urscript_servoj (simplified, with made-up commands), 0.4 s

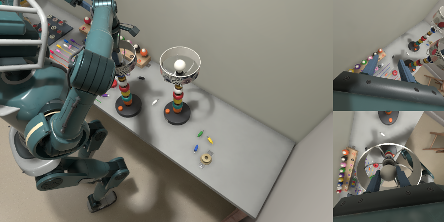R joints 151 13 -118 101 -32 77 94, 341 -15 344, 0 1 -100, -49 -87 -1, 41. L joints 136 83 -93 130 -74 76 24, 380 254 378, 61 -35 -71, -50 -87 0, 55. Torso joints 321. Base. Camera 159 -678 1026, 27 45 -85, 85 -52 -1
right: servoj([2.6375, 0.2269, -2.0622, 1.7624, -0.5614, 1.3456, 1.6450])
right: rq_move(160)
left: servoj([2.3727, 1.4429, -1.6258, 2.2721, -1.2949, 1.3258, 0.4167])
left: rq_move(128)
set_torso([0.321])
set_base([0.000, 0.000, 0.0000])

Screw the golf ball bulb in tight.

right: servoj([2.6508, 0.2227, -2.0817, 1.7666, -0.5471, 1.3348, 2.0175])
right: rq_move(164)
left: servoj([2.3727, 1.4417, -1.6260, 2.2723, -1.2955, 1.3253, 0.4176])
set_base([0.000, 0.000, -0.0001])
